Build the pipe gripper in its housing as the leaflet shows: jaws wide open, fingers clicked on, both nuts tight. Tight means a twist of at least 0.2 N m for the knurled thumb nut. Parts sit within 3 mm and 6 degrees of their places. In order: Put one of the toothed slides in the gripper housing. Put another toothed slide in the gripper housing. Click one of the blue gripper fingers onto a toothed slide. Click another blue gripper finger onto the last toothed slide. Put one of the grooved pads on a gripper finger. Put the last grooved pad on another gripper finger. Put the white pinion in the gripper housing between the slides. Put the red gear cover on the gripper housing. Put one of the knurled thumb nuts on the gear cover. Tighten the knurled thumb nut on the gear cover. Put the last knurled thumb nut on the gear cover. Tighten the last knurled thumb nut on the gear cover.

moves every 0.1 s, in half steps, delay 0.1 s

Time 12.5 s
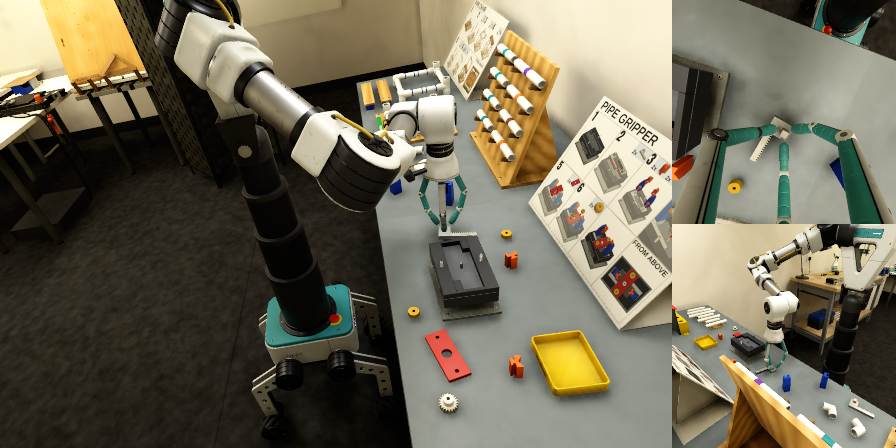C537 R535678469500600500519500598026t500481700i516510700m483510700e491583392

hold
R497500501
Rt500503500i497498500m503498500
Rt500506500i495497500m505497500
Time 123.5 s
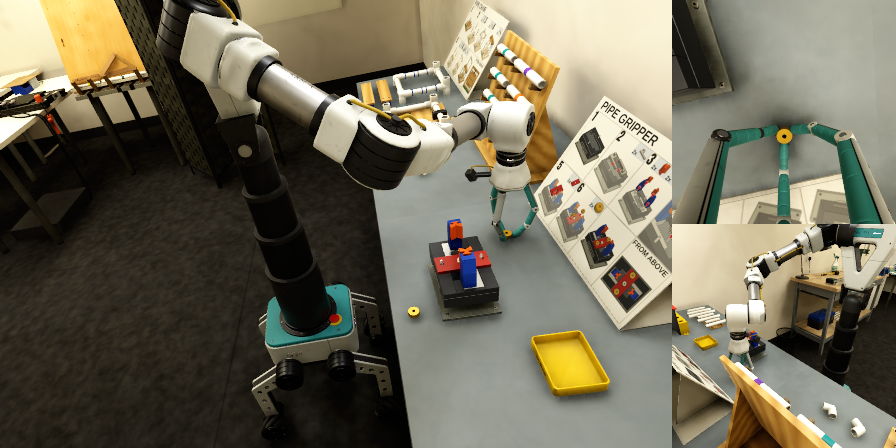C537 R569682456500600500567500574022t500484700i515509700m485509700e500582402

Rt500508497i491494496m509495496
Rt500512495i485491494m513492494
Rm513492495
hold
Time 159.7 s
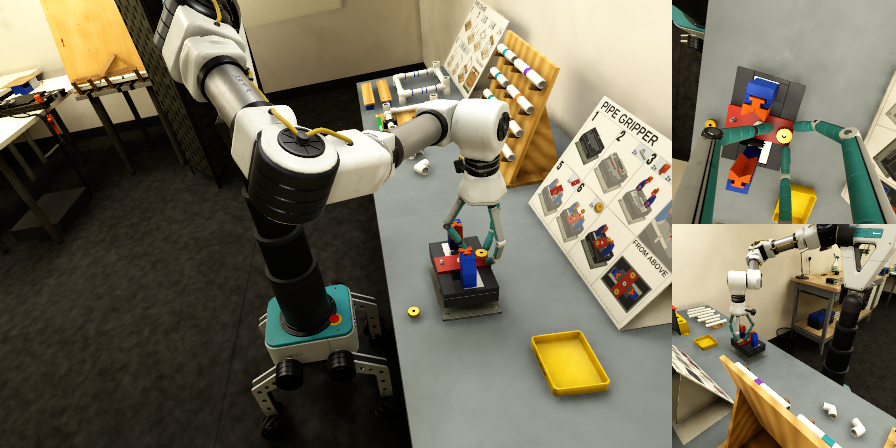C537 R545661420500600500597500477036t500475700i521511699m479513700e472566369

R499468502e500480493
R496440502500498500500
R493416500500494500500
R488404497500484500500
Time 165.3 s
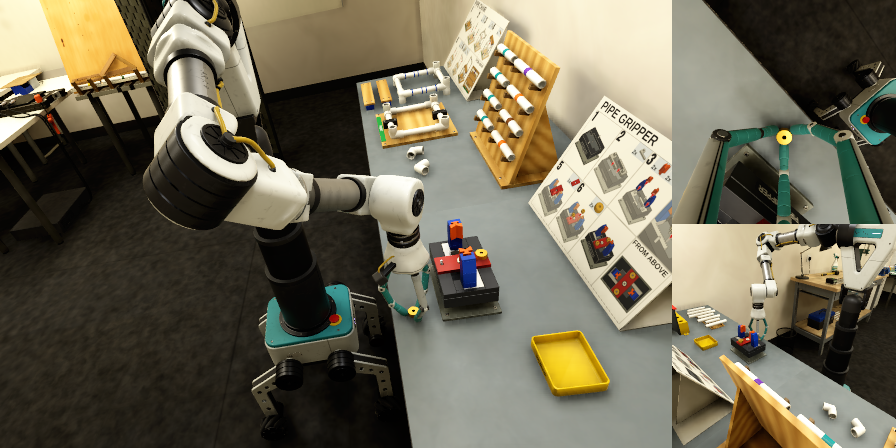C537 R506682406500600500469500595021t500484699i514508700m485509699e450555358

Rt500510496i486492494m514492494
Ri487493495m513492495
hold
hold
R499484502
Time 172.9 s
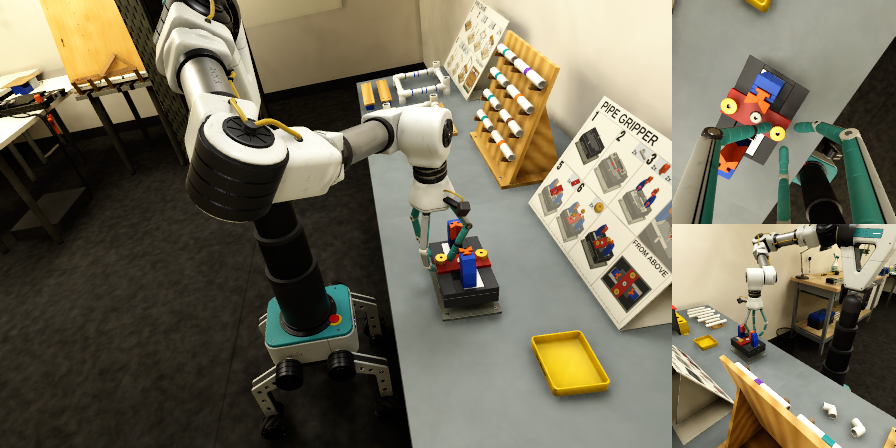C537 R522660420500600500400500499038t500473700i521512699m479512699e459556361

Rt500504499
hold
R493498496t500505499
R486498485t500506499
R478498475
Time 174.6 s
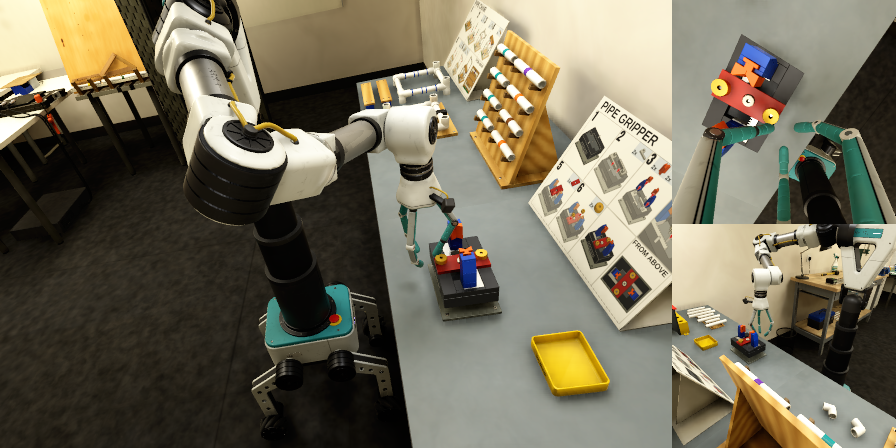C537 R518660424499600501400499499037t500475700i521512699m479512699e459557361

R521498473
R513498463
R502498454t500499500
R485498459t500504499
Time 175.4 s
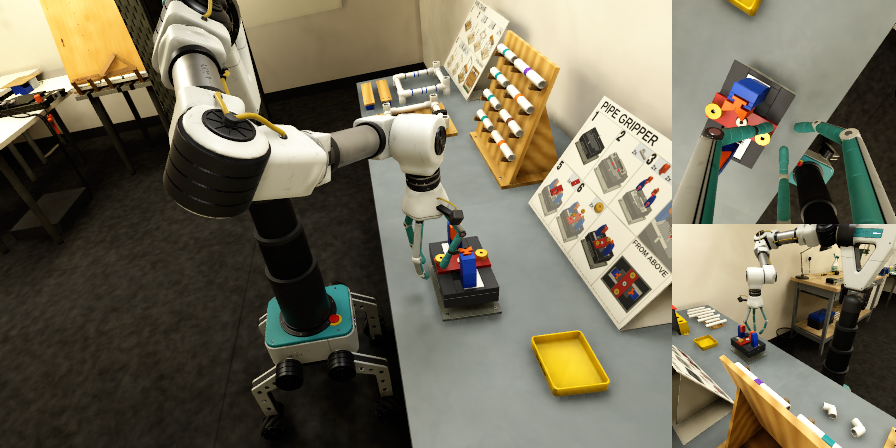C537 R517660416500600501400500499036t500476699i521512699m479512699e454552358

R478498529t500499500
R486498536t500499500
R496498546
R511498548t500497501
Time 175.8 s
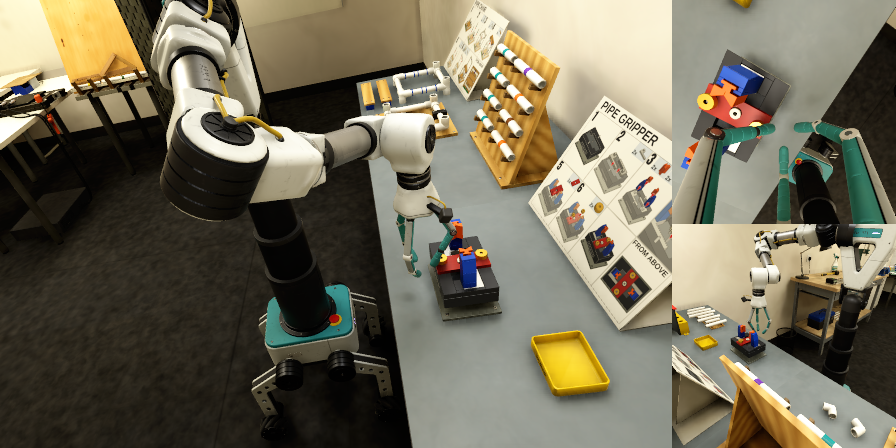C537 R514660421499600500400499499034t500480698i521512699m479512699e455553359

R520498540
R526496523t500493502
R527496505t500492502
R524498487
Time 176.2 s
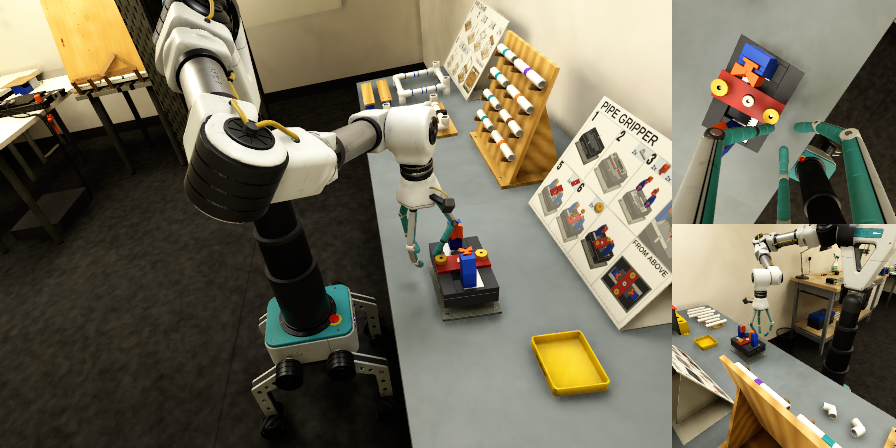C537 R518660424499600501400499499036t500475700i521512699m479512699e460557361

R521498473t500498500
R513498463t500498500
R502498454
R485500459t500504499
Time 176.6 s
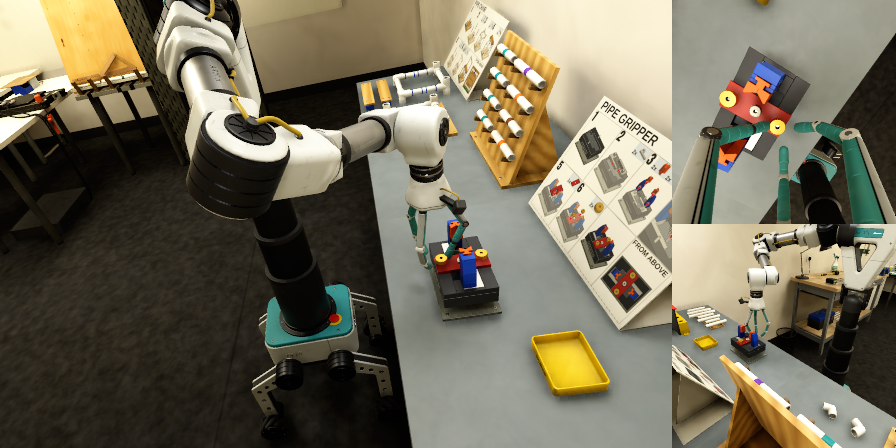C537 R521660419500600501400500498040t500469700i521512699m479512699e458555360

R476498467t500506499
R471498483t500508499
R471498501t500506499
R474498517t500502499
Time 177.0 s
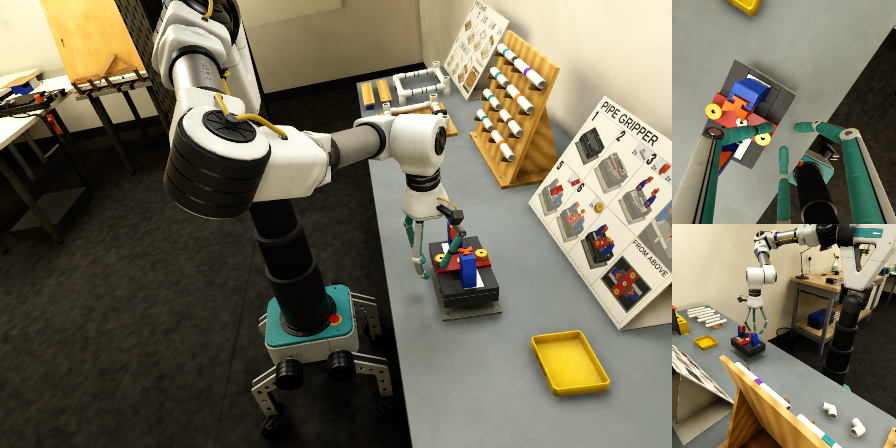C537 R516660416500600501400500499035t500477699i521512699m479512699e454552359

R478498529t500499500
R486498536
R497498545
R511498544t500496501
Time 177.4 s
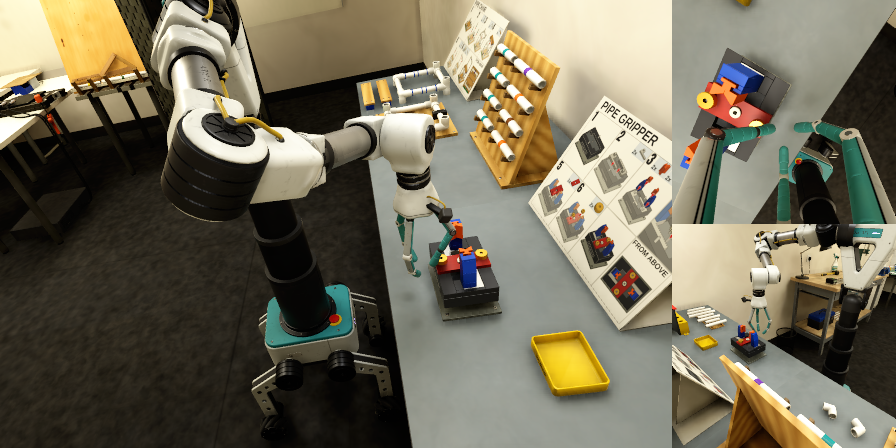C537 R514661421499600500400499499034t500479699i521512699m479512699e455554359

R521496538
R526496523t500493501
R529496506t500492502
R524498487t500496501
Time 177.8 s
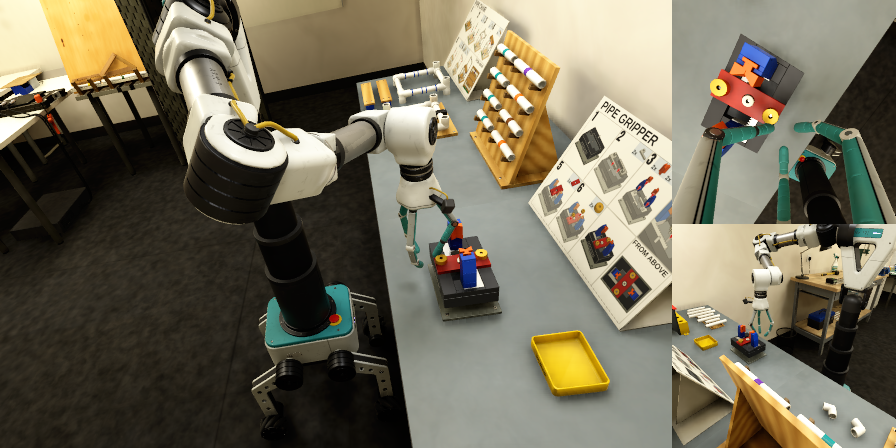C537 R517660425499600501400499499037t500475699i521512699m479512699e459557361

R521498473t500498501
R513498463
R501498456
R485500459t500504499
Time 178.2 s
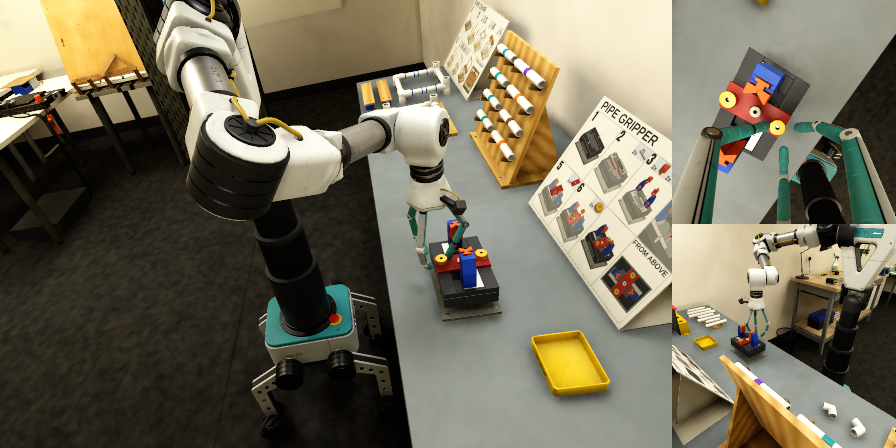C537 R521660419500600501400500498040t500469701i521512699m479512699e458556360

R476498467t500506498
R469498482t500507498
R471498501t500505499
R475498518t500502500
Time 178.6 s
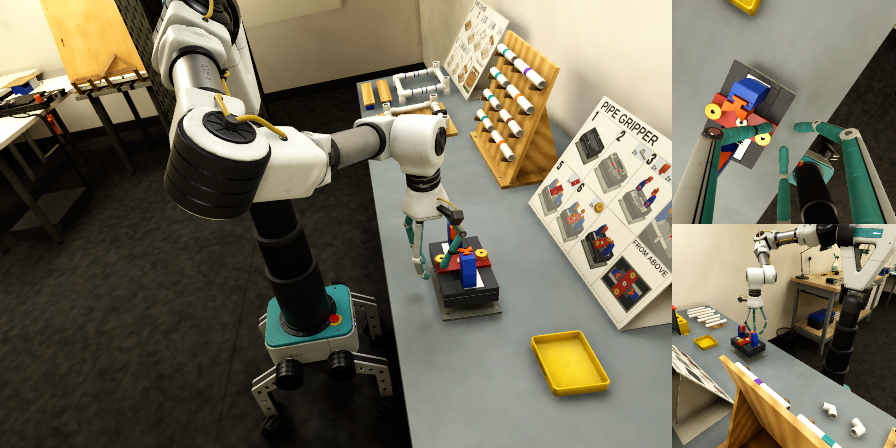C537 R516660416500600501400500499036t500477699i521512699m479512699e454553359

R478498529t500500501
R486498536
R496498546t500498500
R509498547
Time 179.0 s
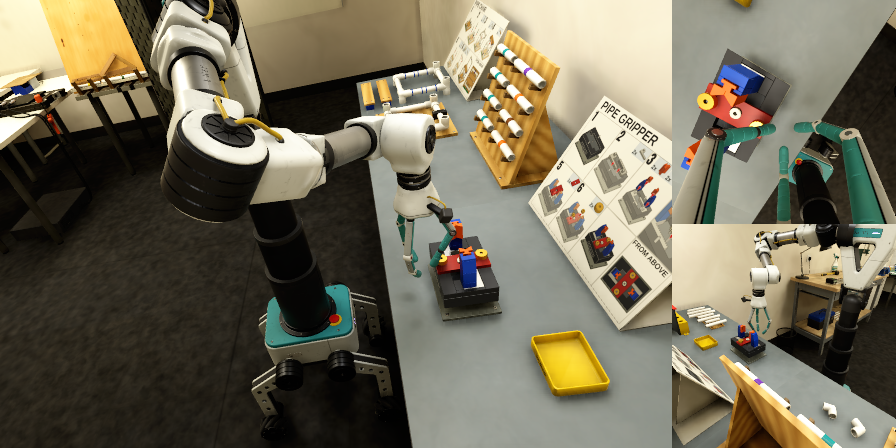C537 R514661421499600500400499499033t500480699i521512699m479512699e455554359

R520498537t500494501
R526496523
R527496505t500491502
R524498487t500495501
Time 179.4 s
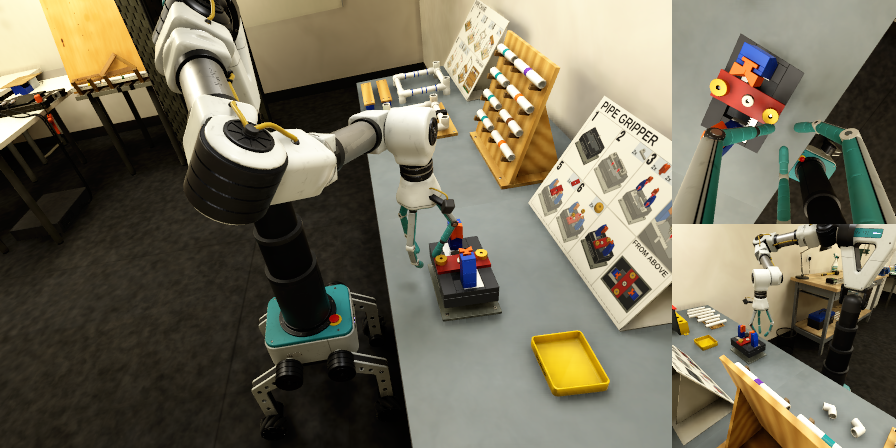C537 R518661425499600501400499499037t500475700i521512699m479512699e459557361

R520498475
R513498463
R502498454
R488500458t500504499
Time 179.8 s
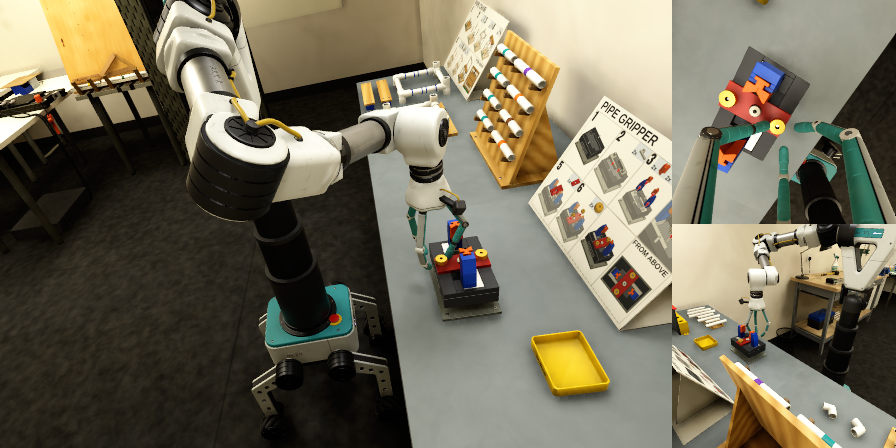C537 R521660420500600501400500498041t500469701i521512699m479512699e458556360

R476500467t500506499
R471498483t500507498
R471496501t500505499
R475496518
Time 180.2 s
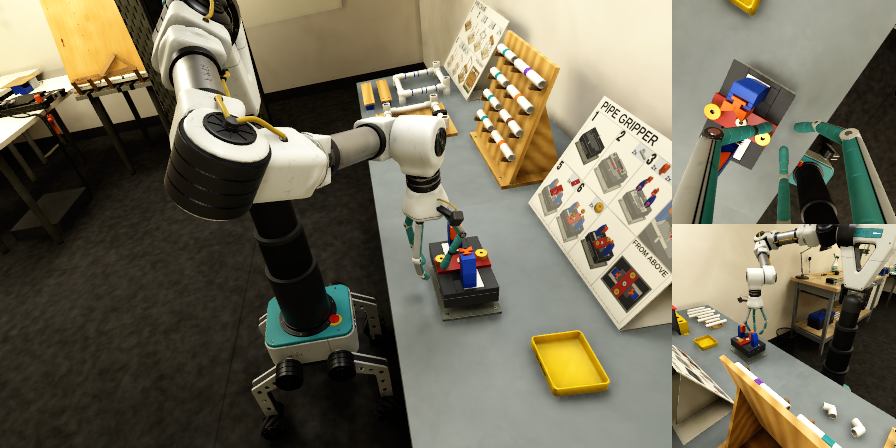C537 R517661416500600501400500499036t500476699i521512699m479512699e454553359

R478498529t500500501
R486498536
R497498545
R510498546
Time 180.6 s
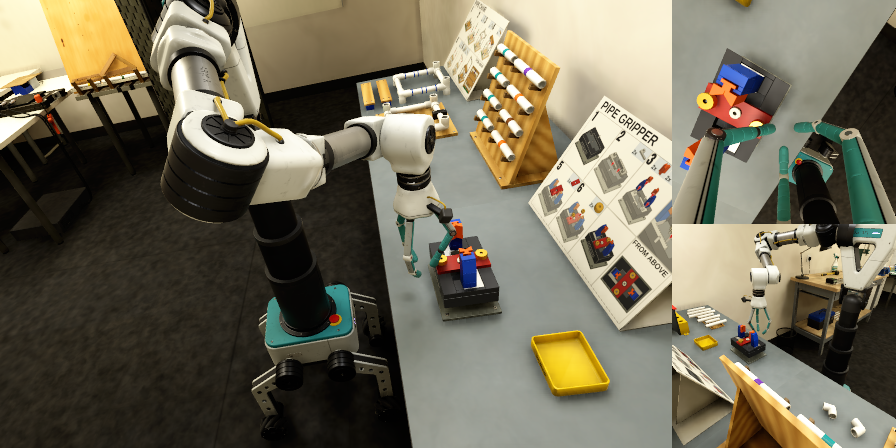C537 R514661420500600500400500499034t500480699i521512699m479512699e455554359

R521498538t500495501e529512510
R525496524t500493501e523508509
R527496505t500491501
R530498485t500495500
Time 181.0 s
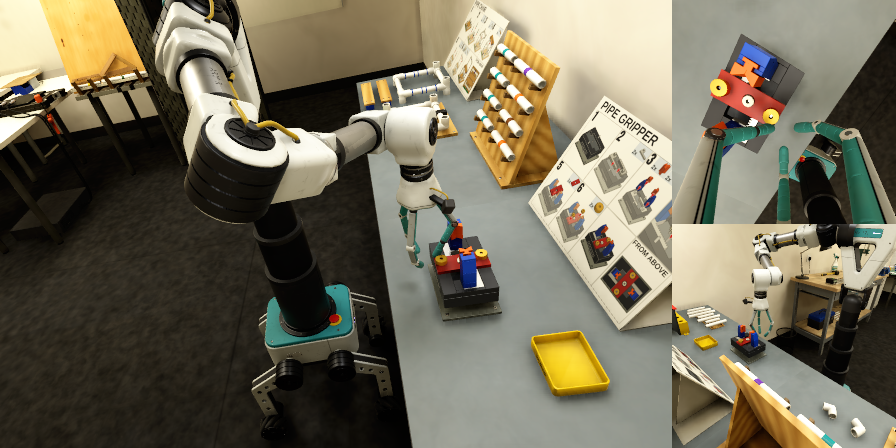C537 R517661425499600500400499499037t500475700i521512699m479512699e460557361

R535498472t500498500
R536498470
hold
Rt500502500
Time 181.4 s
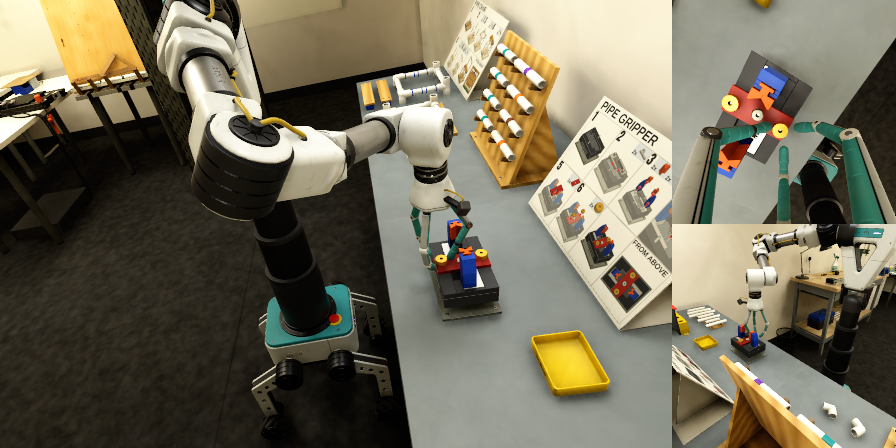C537 R523661420499600501400499499038t500473700i521512699m479512699e461557361

Rt500503500
hold
hold
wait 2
R494498526
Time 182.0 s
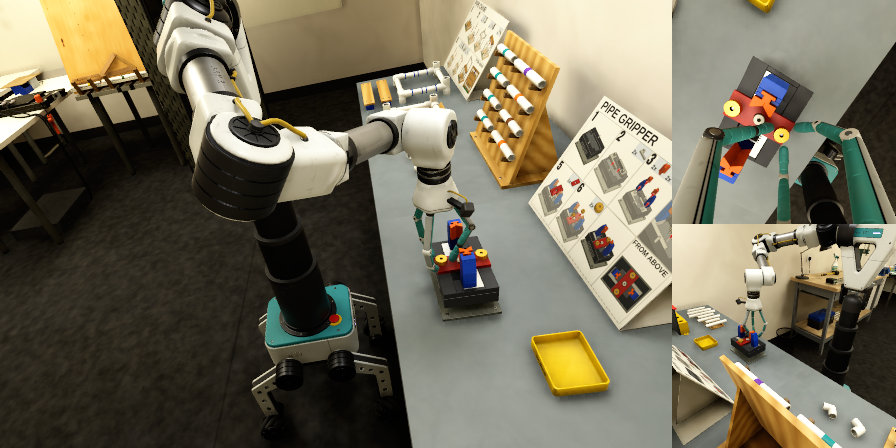C537 R523661420500600501400500499036t500476700i521512699m479512699e461557361

R489498545
R476498537
R464498506
R468498464
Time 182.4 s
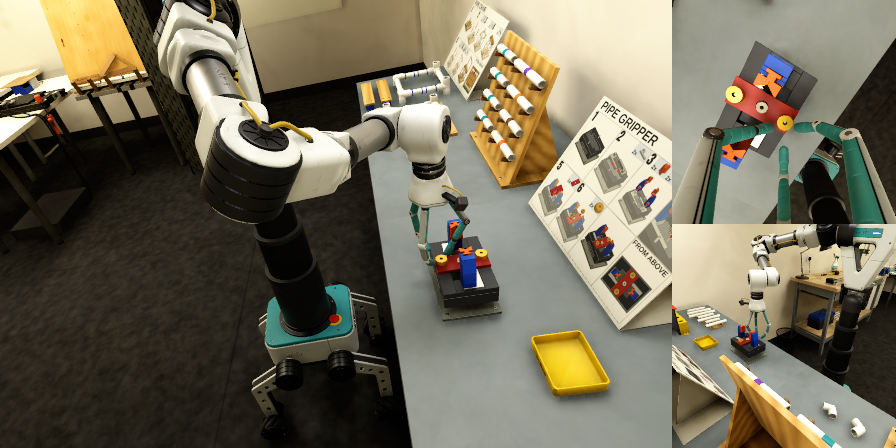C537 R520661424500600500400500499037t500475700i521512699m479512699e461558362

R481498438
R509498431
R524500440t500510498
R532500493t500512497
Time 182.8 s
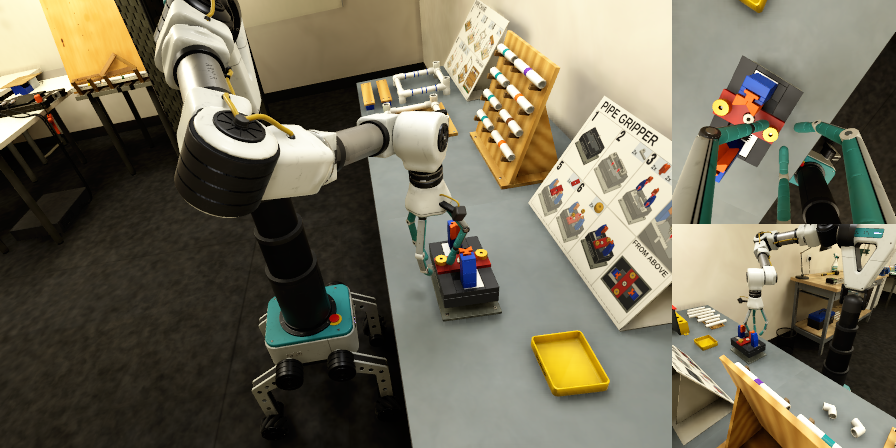C537 R520661416500600501400500498037t500474700i521512699m479512699e456554359

R534498537t500503499
R516498568t500499500
R490496571
R466496545t500498501
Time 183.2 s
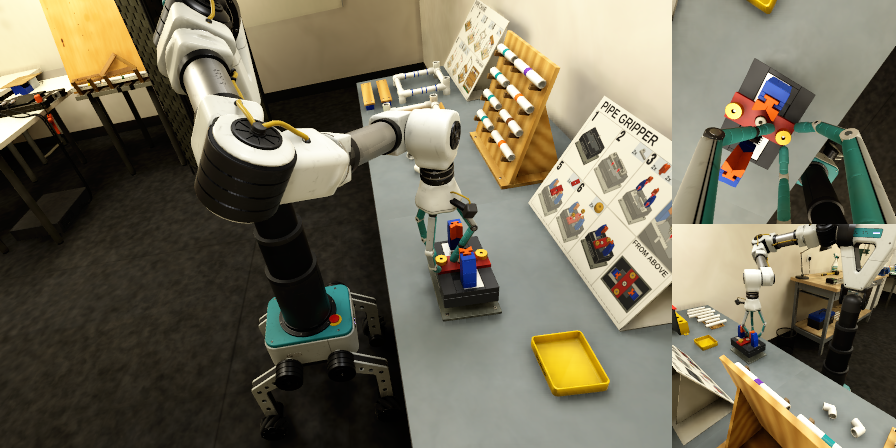C537 R523661424499600501400499499036t500476699i521512699m479512699e462558362

R454496507
R464498462
R481498438
R509498431
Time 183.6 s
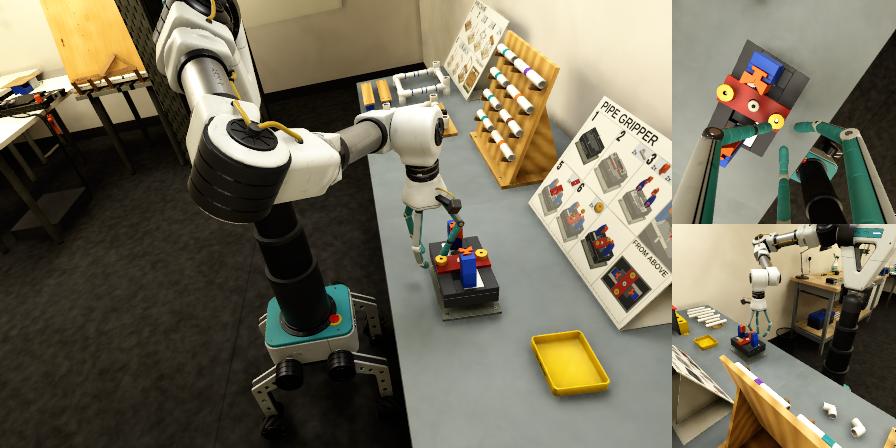C537 R519660421500600501400500498043t500465701i521512699m479512699e458556360

R525500438t500509498
R533500492t500512497
R534498537t500503499
R514498567t500499500e540528519
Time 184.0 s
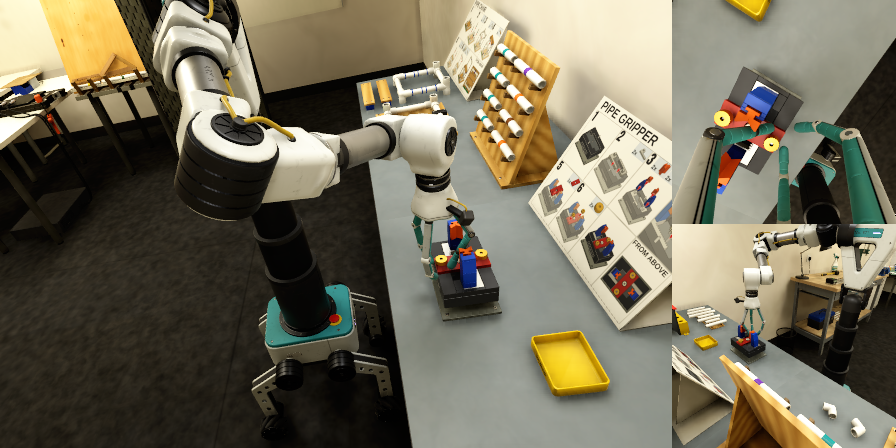C537 R524661417500600501400500499035t500478699i521512699m479512699e459556361

R490496571t500498501e528522515
R466496545498500499500e502504501
R455496508e477486488
R464498462
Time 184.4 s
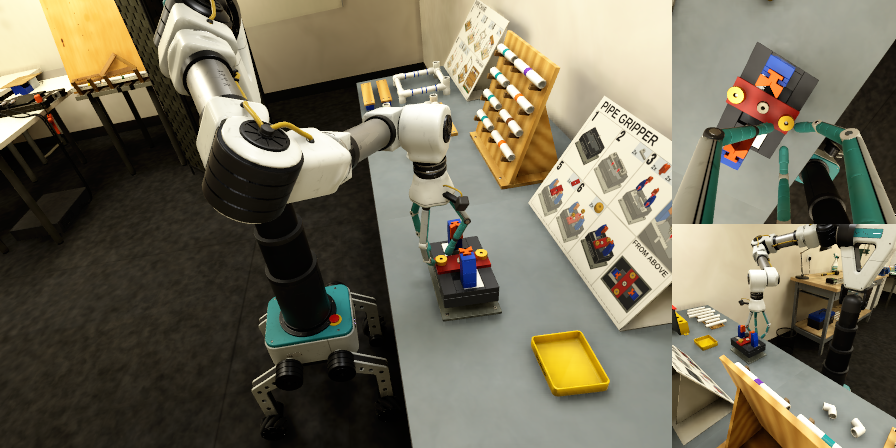C537 R520661425500600500400500499037t500476700i521512699m478512699e461558362

R482498436
R509498431
R525502438t500508498
R533500492t500511498
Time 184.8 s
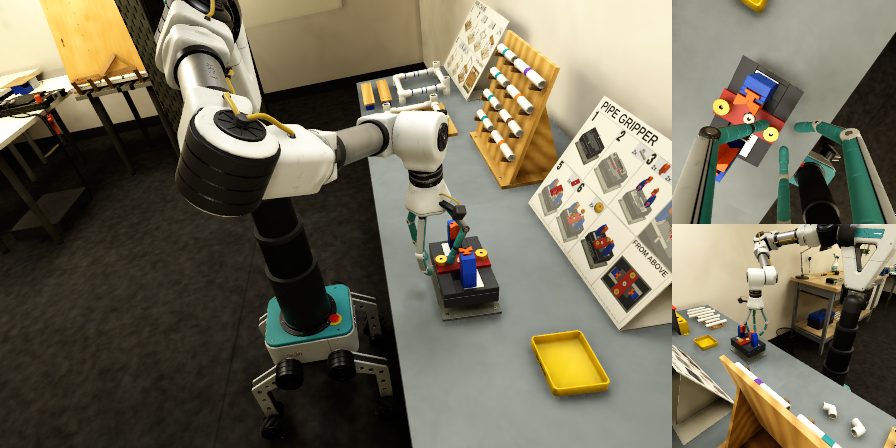C537 R520661416500600500400500498037t500474700i521512699m479512699e457554360

R534498537t500503499
R514496567t500499500
R489496573
R466496545
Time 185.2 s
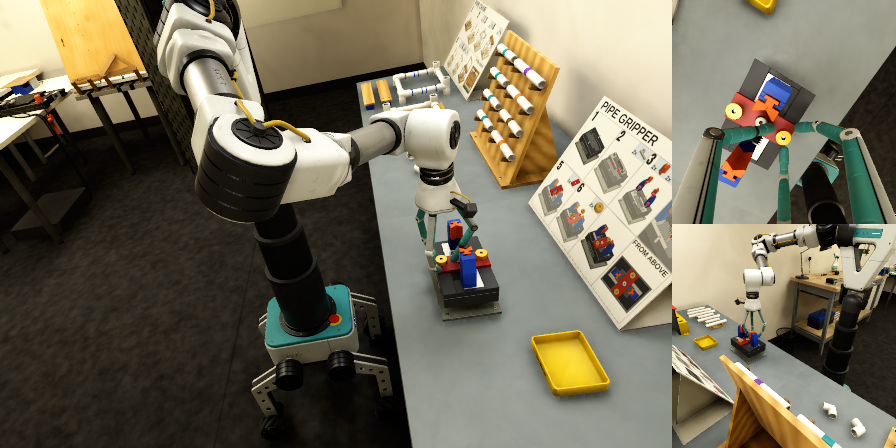C537 R524661423500600500400500499037t500476699i521512699m478512699e462558362

R454498507
R464498462
R482498436
R508498432t500502500
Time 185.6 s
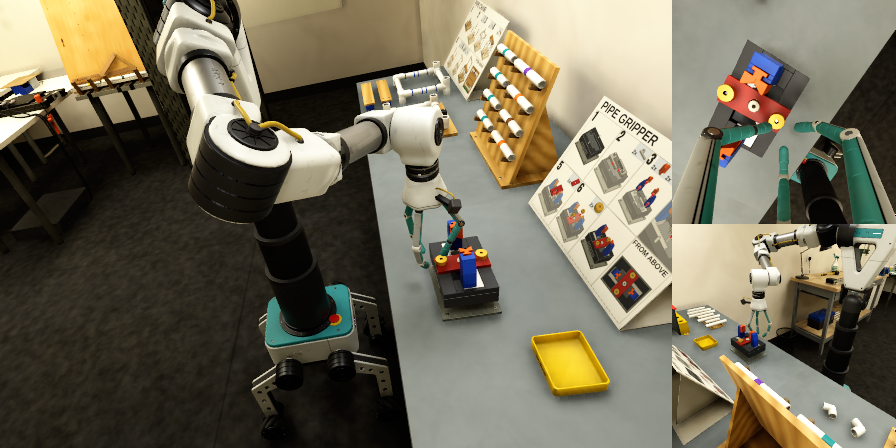C537 R519661423501600501400501498042t500468701i521512699m478512699e458556360

R525502438t500509499
R531500491t500511498
R534498532i498499500m502499500
R521498543t500503499i496498499m504498499
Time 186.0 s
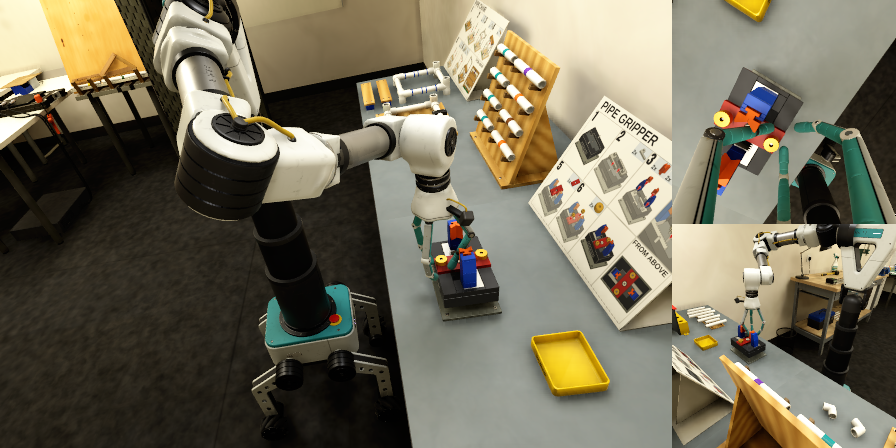C537 R524661418500600501400500499034t500478699i520512699m479513699e459556360

R506498529498494499500t500513496i483490494m517489494
R497498512498466499500t500524491i469482486m531481486
R495498504500436500500t500527490i467481484m535479483
R498498503500430500500t500516495i479488491m524486490
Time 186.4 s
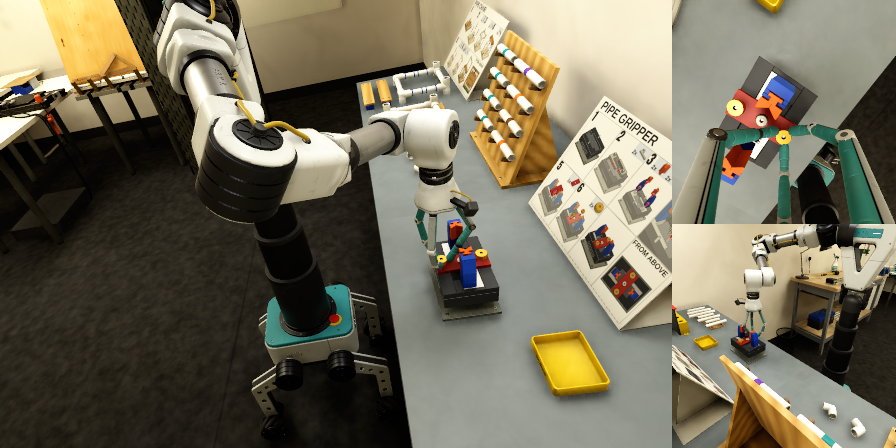C537 R524661420500600500401500483018t500485696i511508696m485508697e461558362

R498498503500444500500t500507498i491492496m513493495
R498498503500468500500t500499501i503496500m504501499
R498498503500484500500t500498501i504497501m503501500
Rt500498501i503498501m502502500
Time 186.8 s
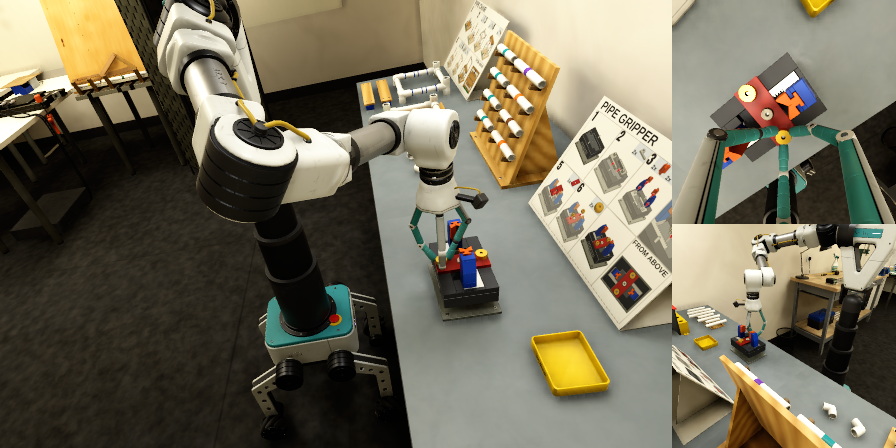C537 R524661420500600500409500459021t500483698i514508697m485509698e462558362

Rm500501500
R497498501t500502500i496499500m503497500
Rt500501500i497501500m502498500
Rt500501502i502503502m496501502
Rt500503500i495498499m505497499
Rt500515495i479488492m521488492
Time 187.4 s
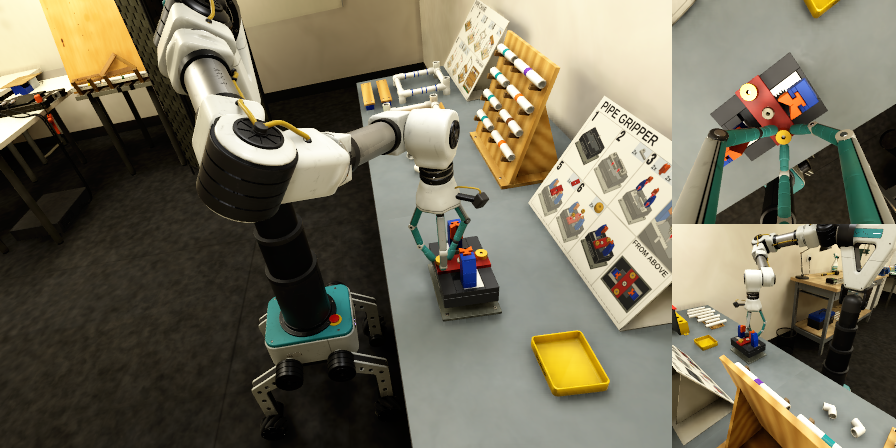C537 R524661420500600500409500458023t500483699i515509699m484510699e461558362

Rt500527488i465480482m535479482
Rt500529487i463479480m536478480
Ri465479481
R498496503500506500500i466478481
R498496503500518500500t500527488
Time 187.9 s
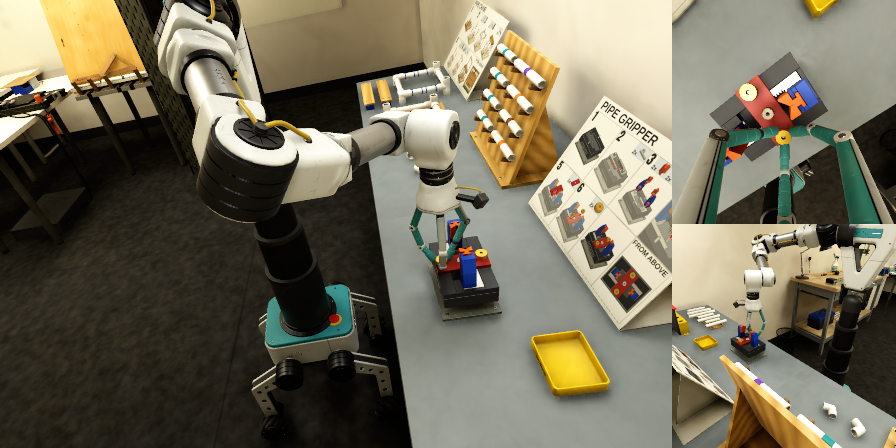C537 R524662420499600500409499459017t500485698i512508698m487509698e461558362

R496496502500532500500e499490497
R497496501501546498500
R499496502501554498500m532476482
R499496502500558500500
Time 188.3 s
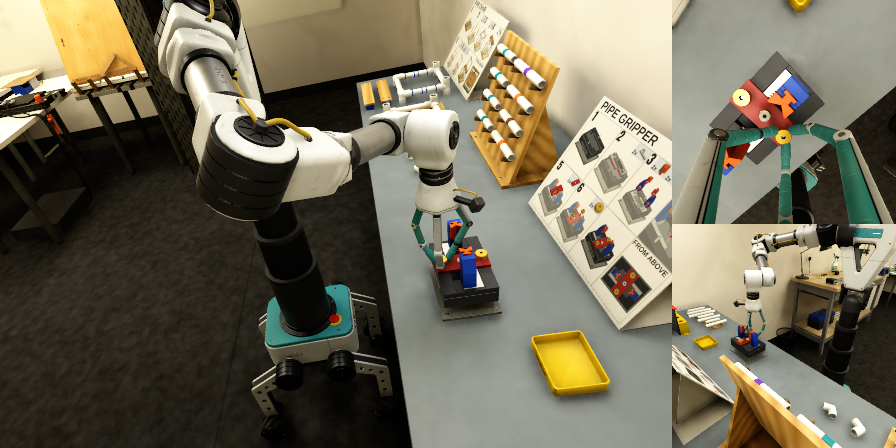C537 R524662420500600500402500480017t500485697i513506698m489510698e461557362

R499496502500558500500
R499496502500556500500m530474482
R499496502500554500500
R500496500498552499500i463482480m529473482
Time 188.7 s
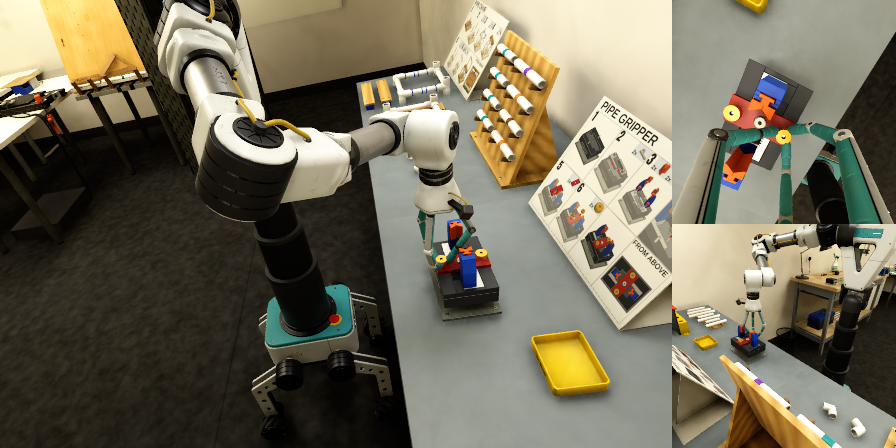C537 R524662420500600501401500513017t500485697i514505698m489510698e461557362

R500496500498546499500
R500496500500536500500m528472482
R500496500500526500500
Rt500527489m527470482
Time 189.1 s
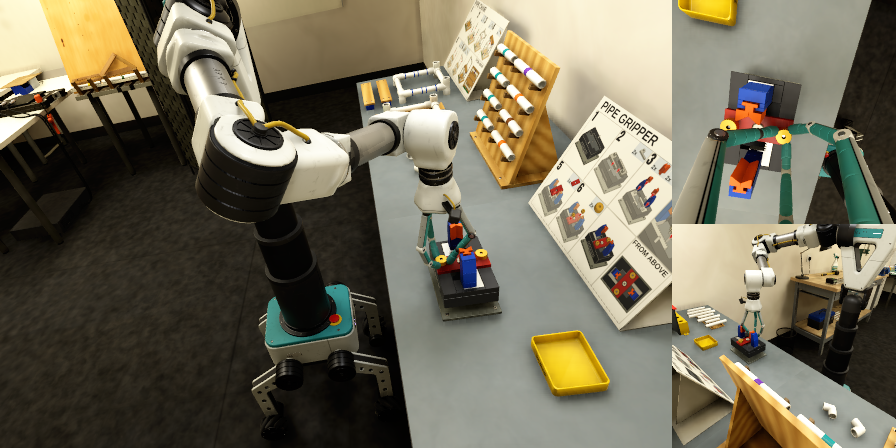C537 R524662420500600500406499535017t500485697i514505698m489510698e461558362

hold
Ri462483480m527469482
hold
hold
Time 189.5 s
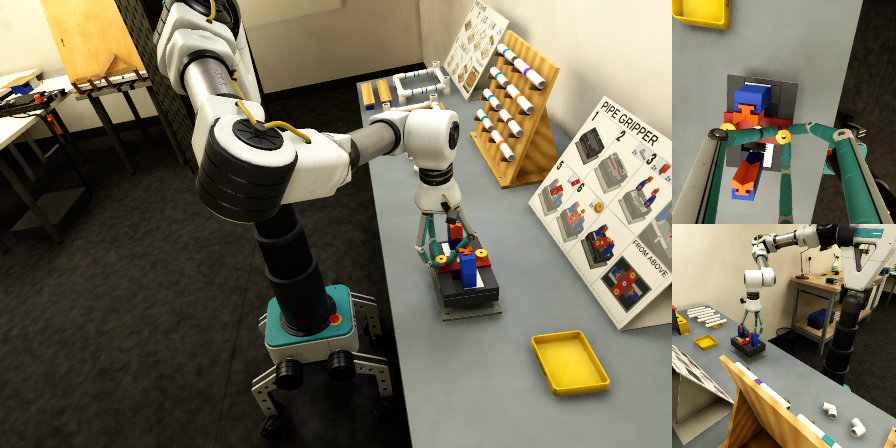C537 R524662420499600500407499538017t500485697i514505698m489510698e461558362

Rt500514495i480491492m515486493
Rt500501500i500500501m501500500
R500496500500478500500t500499500i501500500m499500500
R498496499500436500500t500499500m499500500
R497496501500400500500i499500499
R499496502501380498500
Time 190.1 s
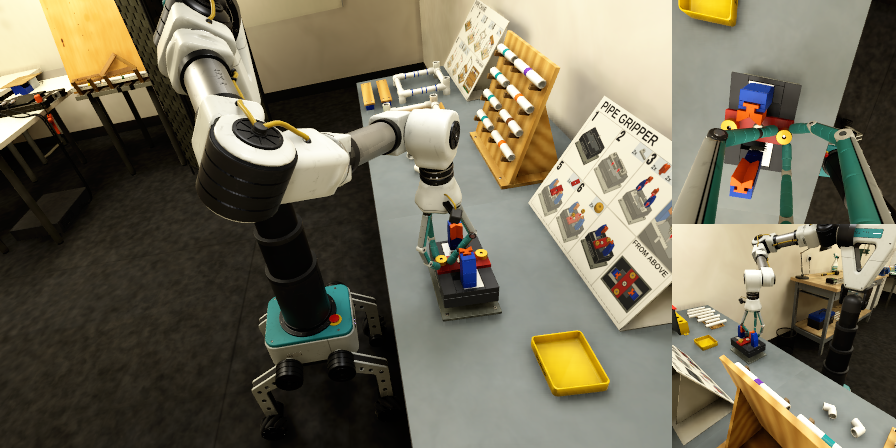C537 R524661420499600500402499519022t500483698i516506699m486512698e461558362

R498498503501392498500m502499499
R496498502500424500500
R496498502498458499500i500499500m504499499
R497498501500482500500m504498499
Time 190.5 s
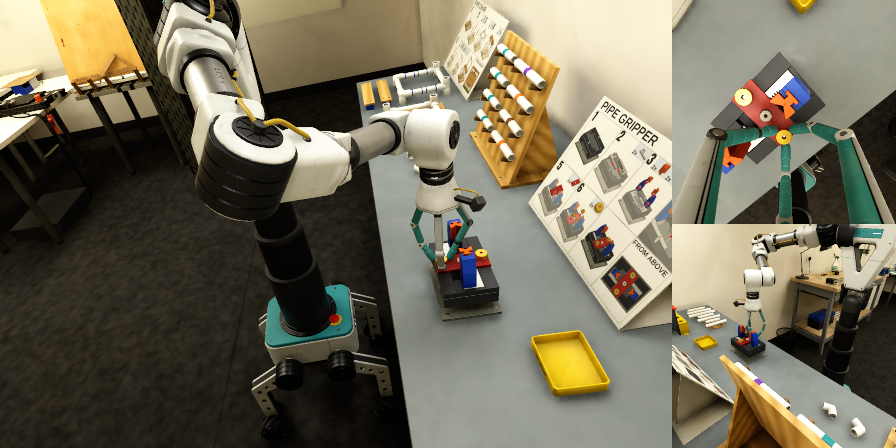C537 R524661420500600500408500461023t500482698i515507698m486512698e461557362

hold
R499498502500498500500m503498499
Rt500496502i497501501m496498501
hold
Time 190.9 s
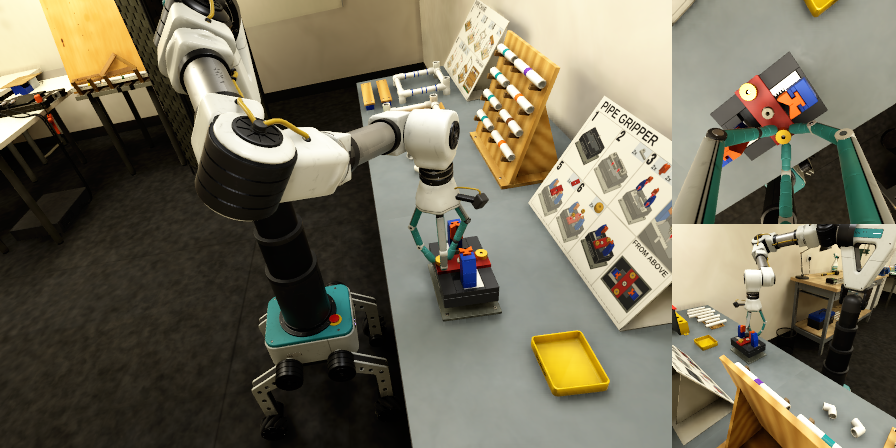C537 R524661420500600500409500458023t500481698i515506699m486511698e461557362

Ri496500501m496499501
Ri496498500
Rt500512496i486492494m513492495
Rt500524491i472484486m528483488
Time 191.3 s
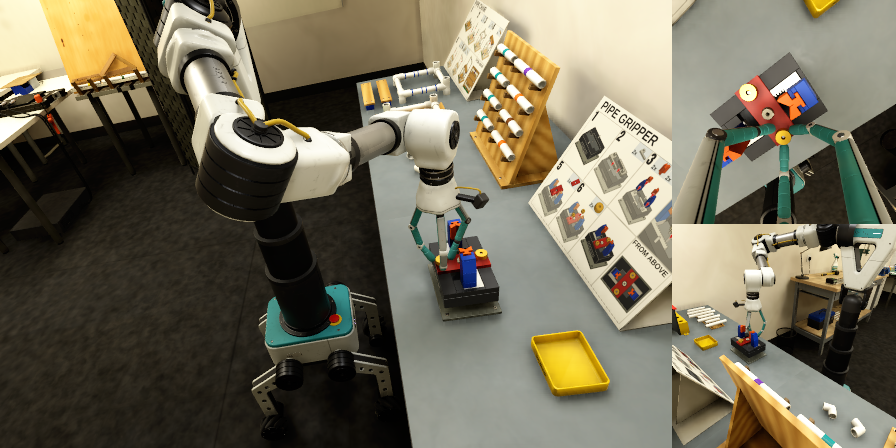C537 R524661420500600500409500458025t500479700i513507700m483510699e461557362

Rt500532486i461478477m539477479
R498496503t500526490i465481481m533479483
R498496503500506500500t500518494i473484487m524483489
R498496503500518500500m521481490
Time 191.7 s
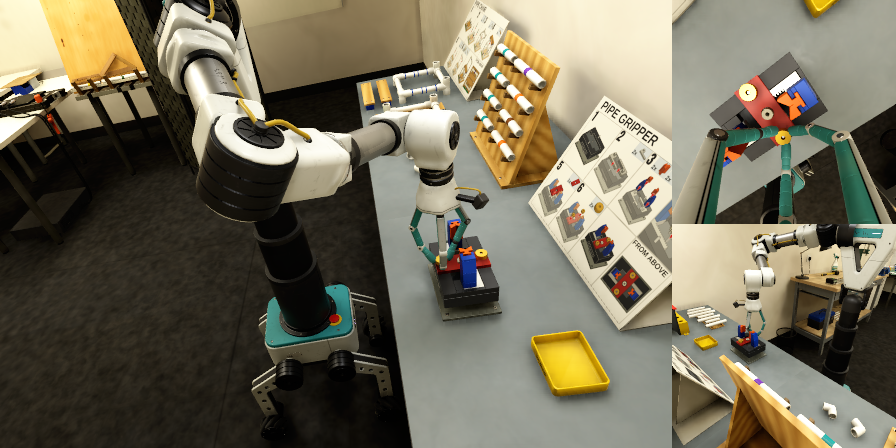C537 R524662420500600500409500459017t500484697i512506699m488511698e462557362

R498496503500532500500m521481489
R498496503500546500500t500520493i470484485m523479488
R498496503500554500500t500524491i466483483m526476486
R498496503500558500500t500527489i463483480m530473483
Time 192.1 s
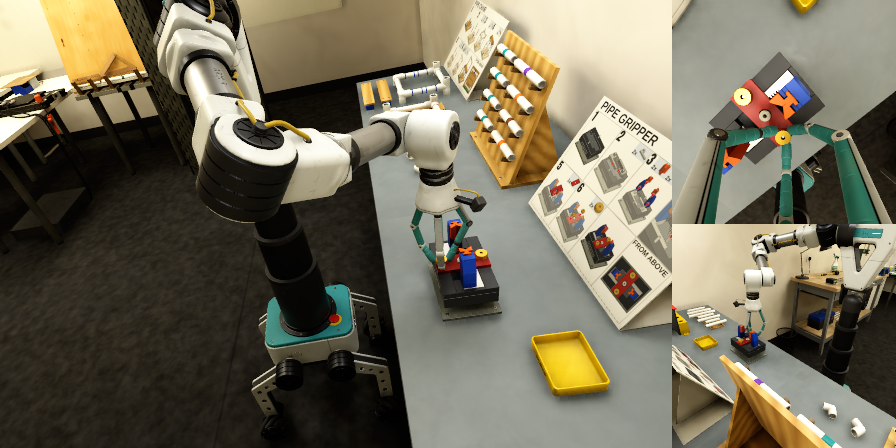C537 R524662420499600500403499476017t500484698i511504698m489512698e461558362

R499496506501558498500t500528488i462484479m531471481
R500494507501556498500i462486480m528469481
R499494509501554498500i463488481m523465482
R499494509500552500500i463490481m518463483e501492498
